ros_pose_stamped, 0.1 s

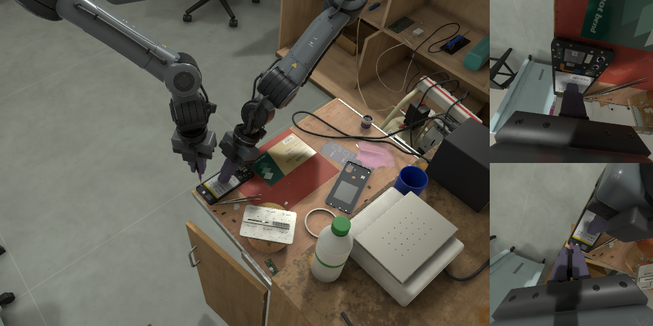R 499 9 842, 0 0 -100, 48 88 0, 11. L 505 71 775, 24 -51 -82, 90 43 0, 0. Camera 1137 -33 1696, -58 15 -80, 26 97 -1
right_pose: {position: {x: 0.4986, y: 0.0086, z: 0.8417}, orientation: {x: -0.249, y: -0.969, z: -0.001, w: 0.001}}
right_gripper: {position: 0.0113}
left_pose: {position: {x: 0.5046, y: 0.0708, z: 0.7750}, orientation: {x: 0.511, y: 0.806, z: -0.160, w: 0.251}}
left_gripper: {position: 0.0000}

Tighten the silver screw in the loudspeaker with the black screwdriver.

right_pose: {position: {x: 0.4978, y: 0.0080, z: 0.8419}, orientation: {x: -0.250, y: -0.968, z: -0.001, w: 0.001}}
right_gripper: {position: 0.0000}
left_pose: {position: {x: 0.5031, y: 0.0710, z: 0.7730}, orientation: {x: 0.511, y: 0.807, z: -0.160, w: 0.249}}
